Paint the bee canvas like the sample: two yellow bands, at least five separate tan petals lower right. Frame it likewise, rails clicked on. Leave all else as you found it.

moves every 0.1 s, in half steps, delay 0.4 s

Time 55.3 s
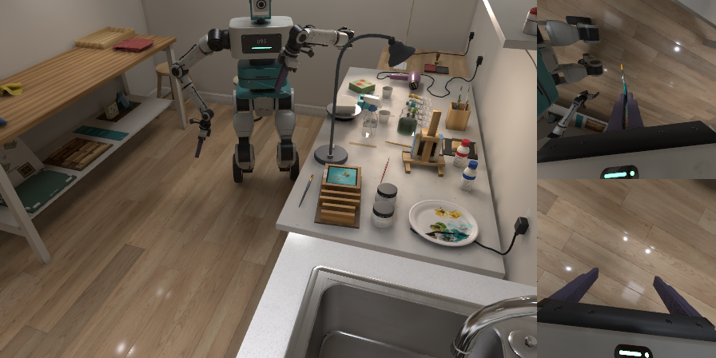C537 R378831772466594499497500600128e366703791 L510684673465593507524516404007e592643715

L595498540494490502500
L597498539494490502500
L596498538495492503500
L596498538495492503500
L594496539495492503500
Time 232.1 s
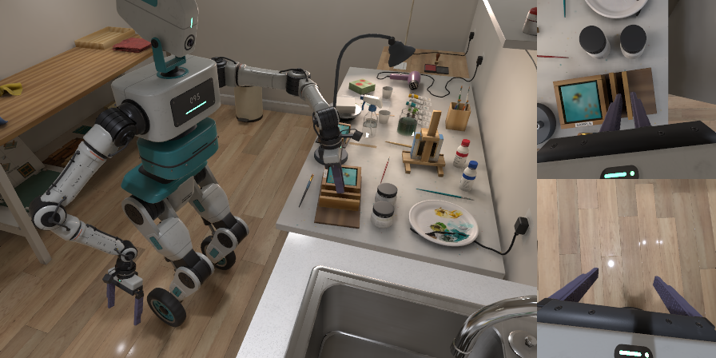C537 R359809462482594471415500552128e336682462 L556704509523597495479500402021e523641586

hold
L503512500
L507524500
L509534499
L510538497
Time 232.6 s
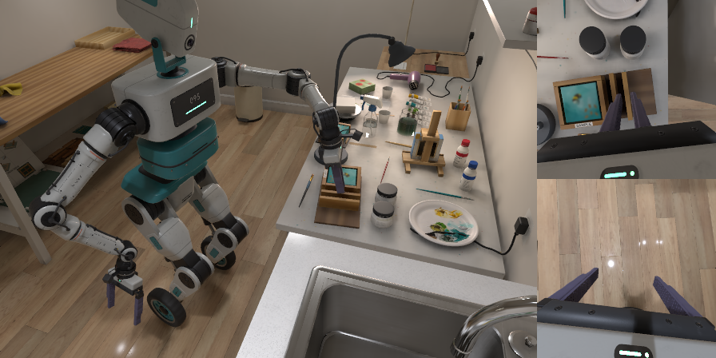C537 R359809462482594471415500552128e336682462 L556704509524597495479500402021e523641586

L506536498
L502526499
L500516500
L500510500
hold
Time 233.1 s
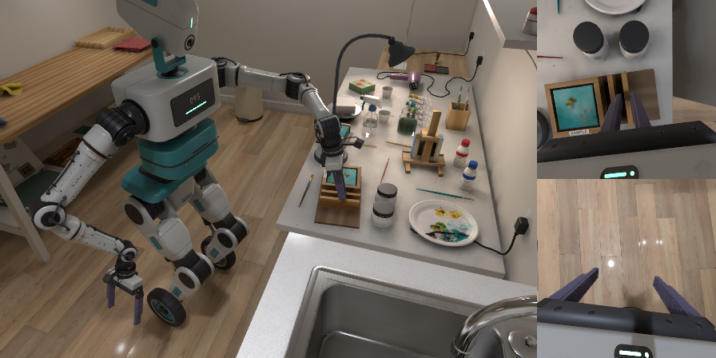C537 R359809462482594471415500552128e336682462 L558712509523597495479500402021e523644585

hold
L500500500500500500479
hold
hold
hold
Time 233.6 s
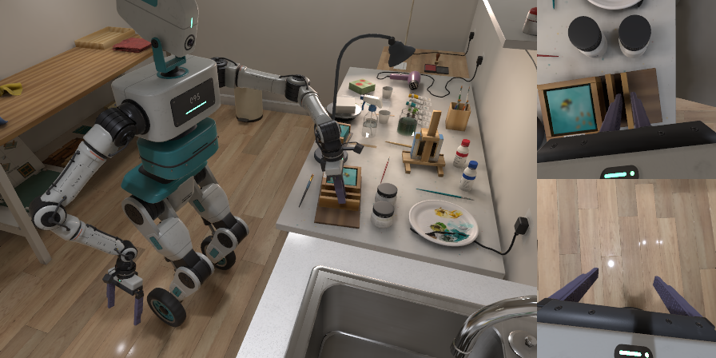C537 R359809462482594471415500552128e336682462 L558715509524597495479500402021e522646585

hold
hold
L500492500
L500478500
L500456500
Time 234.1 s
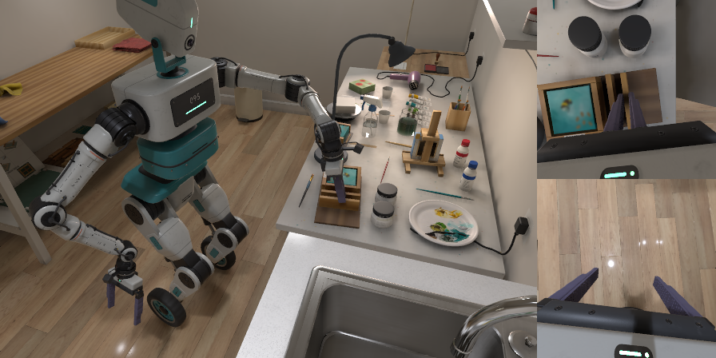C537 R359809462482594471415500552128e336682462 L558715509524597495479500402012e522646585

L496438505500498500500
L487436524500494500500
L475448545498488501500
L464466567498482501500
L456480586497478502500
